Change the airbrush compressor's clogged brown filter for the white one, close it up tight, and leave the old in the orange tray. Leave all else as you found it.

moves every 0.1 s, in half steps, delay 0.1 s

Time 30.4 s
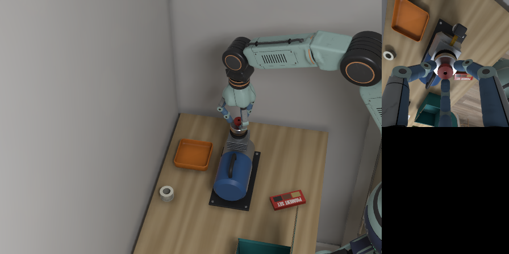C546 R518836584500600500596500474035t500475647i522512647m478513646e590747543

Rt500506499i496498500
Rt500506500i496498500m504498500
Rt500501500i496498500m504498500
Ri498499500m504498500
Rt500504498i496498498m502498499
Rt500512495i489493494m510494495
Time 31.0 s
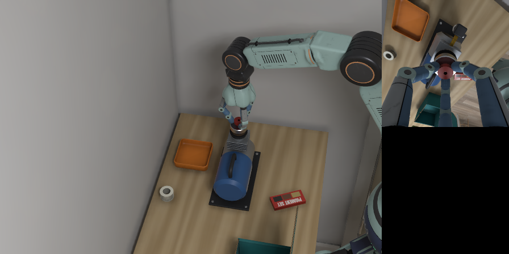C546 R518836584500600500596500474025t500479647i518510647m483510647e590747543

Rt500517492i482490489m516490490
Ri483490490
R502500500500494500500t500515493m516491491
R502498500500468500500t500512495i487491493m513493493
R500498500500436500500t500513495i486491493m514492493
R500498500500412500500t500515493i484490491m516491491
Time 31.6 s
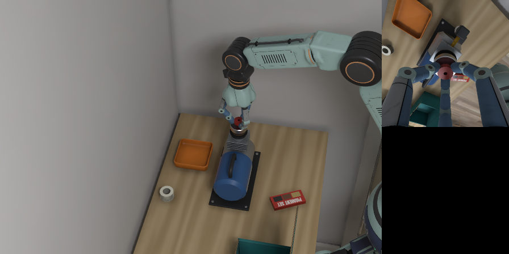C546 R518837584500600500599500489022t500481647i516510646m484509646e590747543

R500498500500400500500t500513494i486491492m514492492
R502498500498398500500t500515493i484489491m516491491
R502498500498396500500t500516492i482488489m518490489
R500498500500394500500t500517492i481487489m519489489
R500498500500394500500
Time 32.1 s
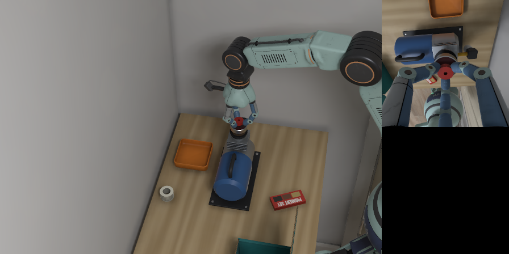C546 R518836584500600500568500573022t500482647i517510646m484509646e590747543

R500498500500394500500
R500498500500396500500
R500498500498396500500
R500498500498394500500
R500498500500396500500
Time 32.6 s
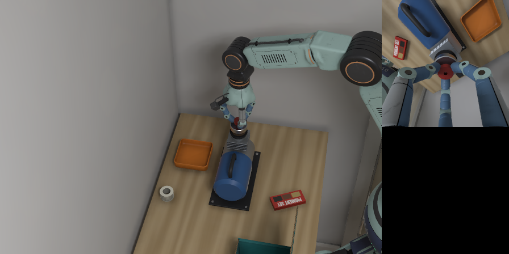C546 R518836584500600500477500597021t500482647i516510646m484510646e590747543

R500496498500396500500
R500496498500394500500
R500498500500396500500
R500496500498396500500
R500496500498394500500
